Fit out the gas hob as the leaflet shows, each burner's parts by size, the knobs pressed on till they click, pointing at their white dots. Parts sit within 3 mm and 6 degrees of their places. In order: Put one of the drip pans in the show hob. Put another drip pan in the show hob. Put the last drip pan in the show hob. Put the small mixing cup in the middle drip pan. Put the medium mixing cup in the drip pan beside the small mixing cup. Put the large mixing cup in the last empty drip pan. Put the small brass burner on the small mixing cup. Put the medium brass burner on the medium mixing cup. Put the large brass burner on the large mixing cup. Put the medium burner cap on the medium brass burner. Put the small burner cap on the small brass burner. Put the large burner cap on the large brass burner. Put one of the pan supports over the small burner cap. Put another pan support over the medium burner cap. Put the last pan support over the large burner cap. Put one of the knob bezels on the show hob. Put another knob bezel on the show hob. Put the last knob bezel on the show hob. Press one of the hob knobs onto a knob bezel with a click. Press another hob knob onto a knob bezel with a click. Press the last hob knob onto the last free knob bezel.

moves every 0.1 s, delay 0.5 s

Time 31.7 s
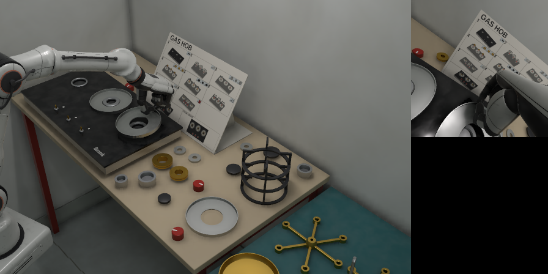C538 R453781640498600499577502563000t524557653i527574656m509564589r486560580l469559573e367683543

R500505499
R500505499
R500504499
R499504499
R499504499
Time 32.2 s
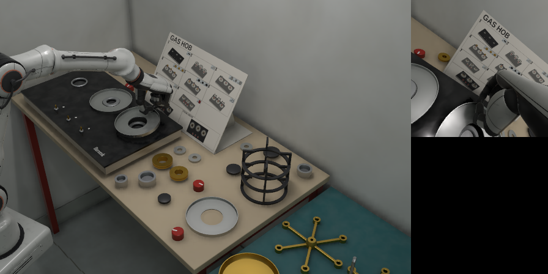C538 R452782641498600498577502563000t524557653i527574656m509564589r486560580l469559573e367684544

R499505499
R500505499t505520489i504481488r499501499
R500505499
R500504500t504517491i504483490
R499503500t501507496i501493496
